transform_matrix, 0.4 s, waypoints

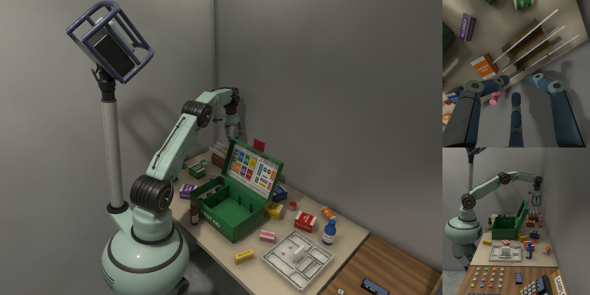R 594 239 185, -1 -7 -100, 92 39 -4, 32, tips 0 -22 147, 21 12 147, -21 12 147. Base. Camera -363 -782 962, 56 65 -51, 75 -66 -1
matrix: -0.392 0.920 -0.015 0.594 0.918 0.390 -0.071 0.239 -0.059 -0.041 -0.997 0.185; gripper: 0.032; thumb: 0.000 -0.022 0.147; index: 0.021 0.012 0.147; middle: -0.021 0.012 0.147
base: 0.000 0.000 0.000

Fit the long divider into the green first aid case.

matrix: -0.834 0.551 -0.004 0.610 0.551 0.834 -0.005 0.277 0.001 -0.006 -1.000 0.152; gripper: 0.018; thumb: 0.000 -0.019 0.146; index: 0.017 0.010 0.146; middle: -0.017 0.010 0.145
